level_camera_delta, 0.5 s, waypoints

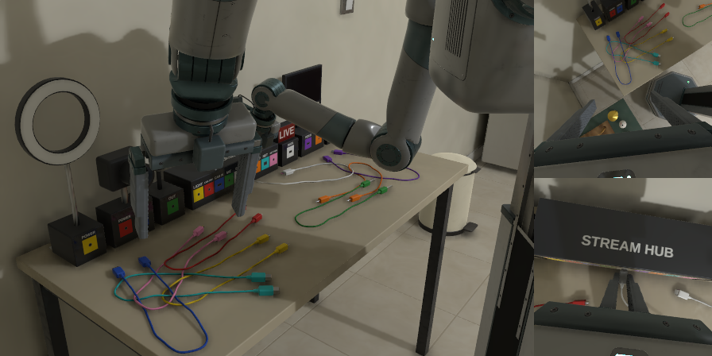R -62 613 1391, -26 94 22, 64 0 77, 18. L -104 352 660, -15 94 31, 90 0 44, 128. Base. Camera 1425, 0 41 91, 100 0 0

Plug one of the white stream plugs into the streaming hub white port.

R483499514501500502482 L499500501500500500500 B500500500
